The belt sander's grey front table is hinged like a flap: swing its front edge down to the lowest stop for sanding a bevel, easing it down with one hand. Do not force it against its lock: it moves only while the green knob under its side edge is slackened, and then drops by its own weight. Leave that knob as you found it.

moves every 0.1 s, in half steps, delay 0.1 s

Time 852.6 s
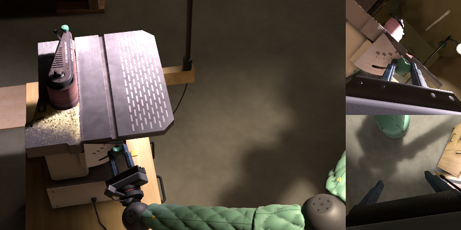C548 R654756649500600500419500442110e758722720 L464808490469475592585450515038e600781417

hold
hold
hold
L510492501501502496500
L510492501503502488500
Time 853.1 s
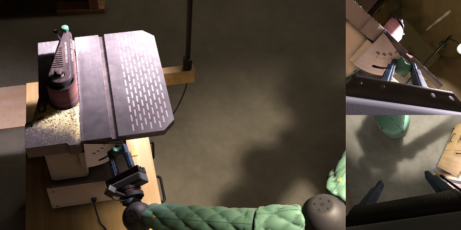C548 R654756649500600500419500442110e758722720 L464808490468475591585449516038e600781417

L510490501505502479500
L510490502505502472500
L510488502506502467500
L510488501507502465500
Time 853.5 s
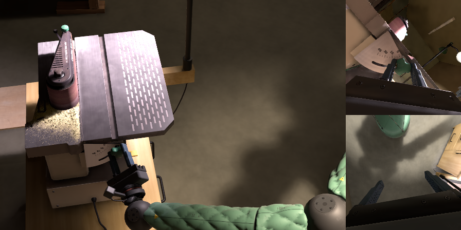C548 R654756649500600500419500442110e758722720 L463808490464478591576437514038e601779416

L512486501507502463500
L512484501507502465500
L512484501506502467500
L514482501508502469500
